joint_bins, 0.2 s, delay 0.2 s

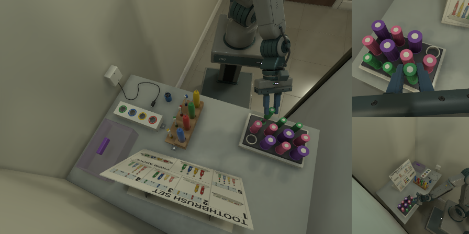R joints 37 19 61 136 -127 18 -59, 522 144 137, 66 21 -72, 29 -96 -1, 22. Torso joints 472. Camera 889 -54 775, -39 -20 -90, -24 96 -11

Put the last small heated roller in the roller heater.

125 144 127 131 116 144 132 28 128
